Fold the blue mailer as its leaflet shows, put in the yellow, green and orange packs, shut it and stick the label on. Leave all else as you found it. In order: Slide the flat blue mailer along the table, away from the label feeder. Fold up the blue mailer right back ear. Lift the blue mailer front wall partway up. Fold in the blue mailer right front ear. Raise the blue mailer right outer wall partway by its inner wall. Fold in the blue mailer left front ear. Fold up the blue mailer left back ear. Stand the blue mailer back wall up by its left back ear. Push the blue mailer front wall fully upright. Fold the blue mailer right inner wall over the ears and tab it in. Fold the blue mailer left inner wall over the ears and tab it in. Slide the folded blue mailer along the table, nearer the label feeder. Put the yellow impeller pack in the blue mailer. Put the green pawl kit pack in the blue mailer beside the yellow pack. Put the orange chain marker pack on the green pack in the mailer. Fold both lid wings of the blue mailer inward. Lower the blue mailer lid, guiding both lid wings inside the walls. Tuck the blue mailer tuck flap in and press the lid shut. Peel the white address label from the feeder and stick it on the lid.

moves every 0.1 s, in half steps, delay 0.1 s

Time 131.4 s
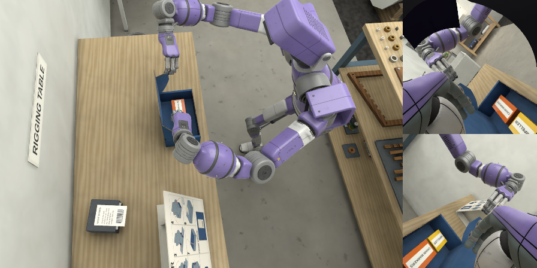C566 R482748440486594470543478412037t515521624i521573625m504572625r488574622e535737504 L495748373476594524490522403037t515480625i521427625m504427625r488426622e564741335

R502500500 L500500500498500500500
R502500500500500500500
hold
L500502498
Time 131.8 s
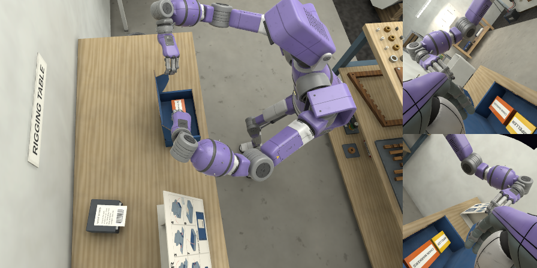C566 R483748440486594470543478412037t515521624i521573625m504572625r488574622e535737504 L495748373476594523490521403037t515480625i521427625m504427625r488426622e564740336

hold
R498502500 L498502500
R485510493501502492500 L480508499501500492500
R473518489503502484500 L466518498503502484500
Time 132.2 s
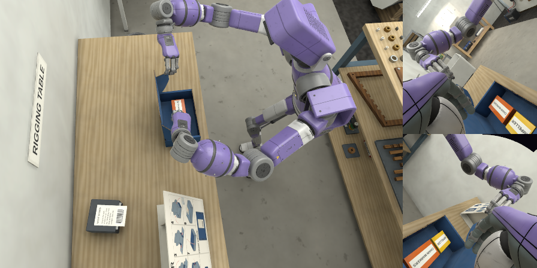C566 R481749440489595471541477412037t515521624i521573625m504572625r488574622e534736502 L492749373480595524491523403037t515480625i521427625m504427625r488426622e563739337

R477528490502502488500 L472528499502502488500
R490536496 L486534498
R496538499 L496538499
R496536499500500500500t500503500i500497500m500498500r500497500 L496538499t500496500i500502500m500502501r500503500
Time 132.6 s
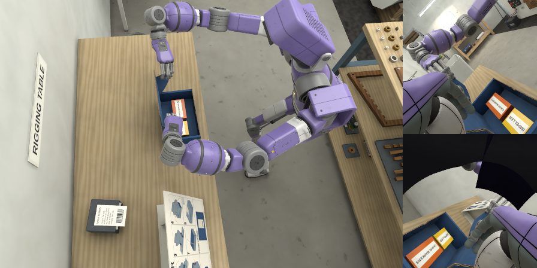C566 R478757439493595471540476411037t515521625i521573625m504572625r488574622e533737497 L489757373484596525491524403037t515480625i521427625m504427625r488426622e559738341

R496524499t500505500i500495500m500496500r500495500 L496524497t500494500i500505500m500504501r500505500
R498510502t500505500i500495500r500495500 L499508496500500498500m500504500r500505500
R501500504t500505500i500495500m500496500r500495500 L501500496t500495500i500505500m500506500r500505500
R501498504t500505500i500495500m500496500r500495500 Lt500495500i500505500m500506500r500505500
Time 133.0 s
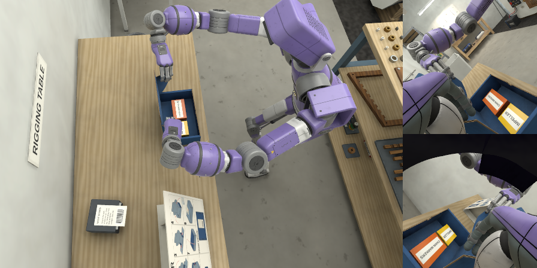C566 R478759439493596471540476411027t515526624i521567625m504568625r488568622e533739497 L489759372484596525491524403027t515474625i521432625m504432625r488432622e559739342

Rt500504500i500495500m500496500r500495500 L500500498t500495500i500505500r500505500
Rt500505500i500495500m500496500r500495500 L500500498t500495500i500505500m500506500r500505500
Rt500504500i500495500m500496500r500495500 Lt500496500i500505500m500506500r500503500
Rt500504500i500495500m500496500r500495500 Lt500495500i500505500m500506500r500500499
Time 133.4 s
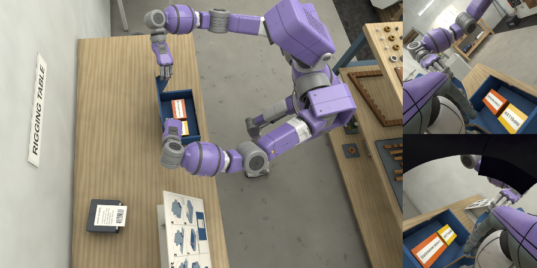C566 R478759439493596471540476411016t515531625i521561626m504563625r488562622e533738497 L489759372484596525491524403015t515469625i521438625m504439626r487436622e559739342

Rt500505500i500495500m500496500r500494500 Lt500500499i500505500m500506500r500499499
Rt500500499i500494500m500496500r500500499 Li500505500m500506500
R500502498500502500500i500494500m500496501r500500499e505498509 L502502502500496502500t500502500i500505500m500506500
R512506488495518505500t500499500i500494500m500496501 L507506517501484506500i500505500m500500499
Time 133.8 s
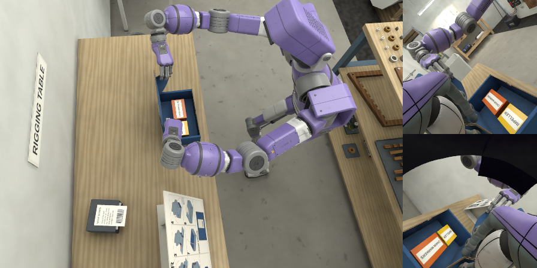C566 R478759439492595471538476411009t515532624i521554626m504558626r487562622e534738498 L489759372483595524494523403009t515469624i521444626m504446626r487435621e560740341

R526508476490532510500m500495500 L516508533504470511500i500506500r500499500
R537514472487538516500t500499500m500494499 L527512543507464519500t501494499i500503499m500503499e570576447
R543520473483536526500t500505499i500496499m500498499 L533518542509462530500t502482494i500508496m500508498r500501500e587576446
R550526480484528536500t502518495i499490496m500497498r500498499 L540526537507470540500t503471488i499513493m500511496r500503499
